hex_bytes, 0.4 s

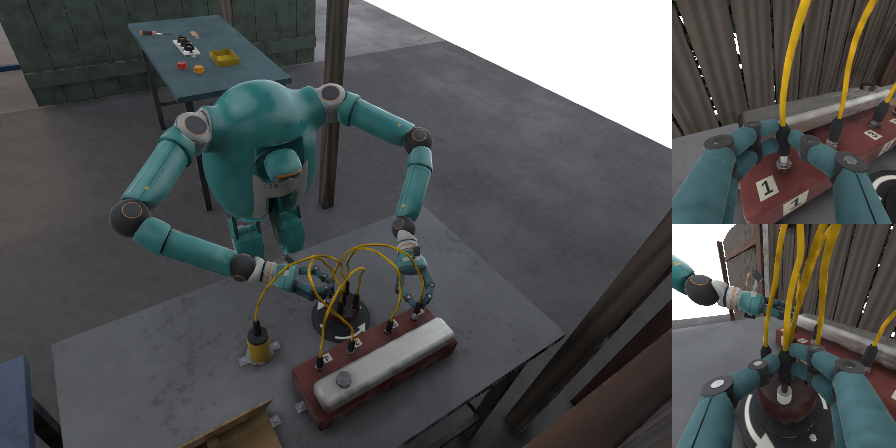R 33 874 714, 99 15 -7, -6 -8 -99, 8, tips 0 -12 144, 12 13 146, -12 14 146. L 273 883 674, 9 25 -96, -100 5 -8, 8, tips 0 12 144, 12 -13 146, -12 -12 146. Base. Camera 1006, 4 67 74, 100 -6 0

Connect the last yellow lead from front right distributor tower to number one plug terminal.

78E7EF817800800800FFF80080080080080080080080080078580B823800800800FFF800800800800800800800800800800800800
